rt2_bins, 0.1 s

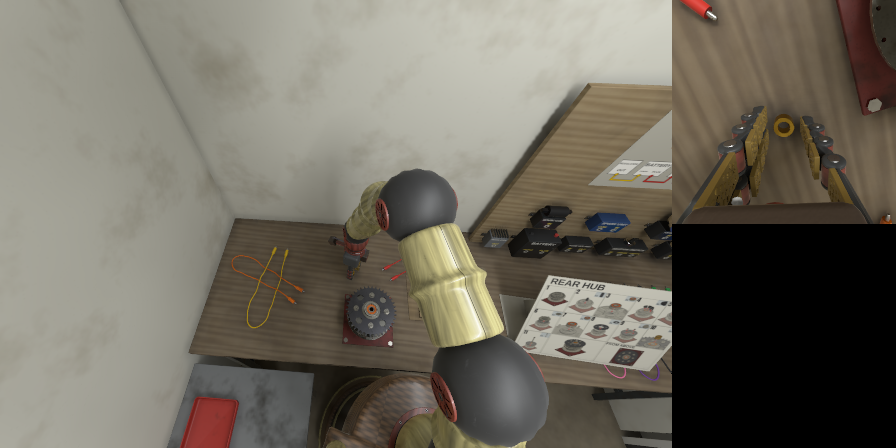R 477 314 27, -1 0 -100, -100 3 1, 34. Base. Camera 46 222 975, 53 19 -82, 35 -94 0

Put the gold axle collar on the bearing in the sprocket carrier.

0 128 128 128 128 128 128 254 128 128 128
